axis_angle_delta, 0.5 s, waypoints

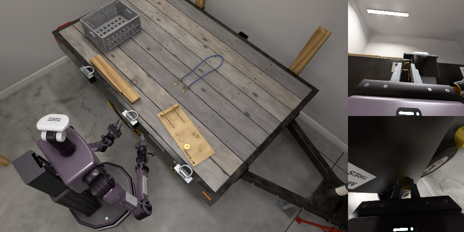R 475 16 638, 59 77 -25, -41 2 -91, 18. L 422 201 674, 67 0 74, 0 -100 0, 23. Base. Camera 116 -622 2246, 36 33 -88, 73 -68 4

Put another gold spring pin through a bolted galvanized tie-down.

right position: 0.0 1.1 0.0; rotation: 0.92 -0.36 0.14 0.3; gripper: 0.0
left position: 0.0 -0.1 0.0; rotation: -0.16 -0.34 -0.93 0.4; gripper: 0.0
base: 0.0 0.0 0.0
